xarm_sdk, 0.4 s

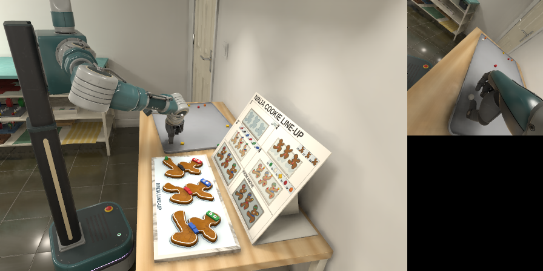R 343 -307 18, -1 1 -100, 38 93 0, 14, tips 18 26 106, 18 67 108, 6 44 74, -10 40 66, -21 39 59. Base. Camera -67 -1187 554, 48 74 -46, 85 -52 5
arm.set_servo_cartesian([342.7, -306.6, 18.0, 179.8, -0.6, 157.8])
arm.set_gripper_position(126)
arm.move_thumb(17.9, 26.3, 106.4)
arm.move_index(17.6, 67.4, 108.1)
arm.move_middle(6.0, 43.7, 74.3)
arm.move_ring(-9.7, 40.3, 66.1)
arm.move_little(-21.4, 39.4, 59.5)
base.move(0.0, 0.0, 0.0)

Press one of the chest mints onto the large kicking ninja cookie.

arm.set_servo_cartesian([343.8, -304.1, 1.8, 179.9, -0.6, 157.8])
arm.set_gripper_position(125)
arm.move_thumb(17.8, 26.3, 106.4)
arm.move_index(17.6, 67.3, 108.1)
arm.move_middle(5.8, 43.9, 74.0)
arm.move_ring(-9.7, 40.4, 65.5)
arm.move_little(-21.2, 39.3, 59.6)
